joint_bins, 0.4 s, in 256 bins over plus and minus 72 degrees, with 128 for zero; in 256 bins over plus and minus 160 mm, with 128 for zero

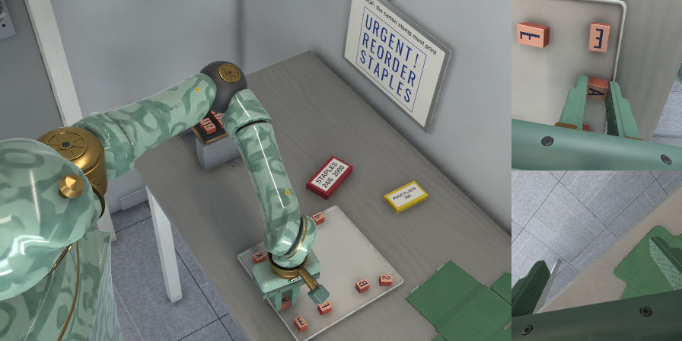R joints 122 49 -100 107 -111 113 -159, 467 -228 262, 0 0 -100, 0 100 0, 110. L joints 93 52 -109 118 99 -83 -152, 411 226 25, 0 -1 -100, -91 -42 1, 21. Torso joints 290. Base. Camera 365 -373 1066, -1 66 -75, 100 2 0

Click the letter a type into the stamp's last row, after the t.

128 128 128 128 128 128 128 255 141 136 130 135 144 118 143 0 128 128 128 128
